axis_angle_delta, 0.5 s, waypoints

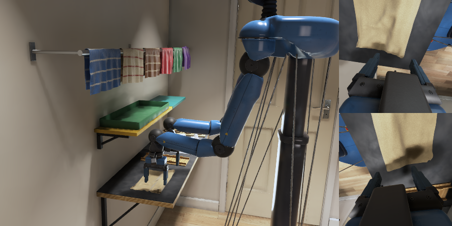R 493 -106 826, 0 0 -100, 100 -2 0, 85. L 498 137 825, 0 1 -100, -100 2 0, 85. Base. Camera 106 1441 1468, 24 -95 -22, -97 -25 2

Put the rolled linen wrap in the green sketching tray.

right position: -0.4 0.3 -5.2; gripper: 8.2
left position: 0.1 -0.6 -5.0; rotation: -0.98 0.22 -0.04 0.6; gripper: 8.2
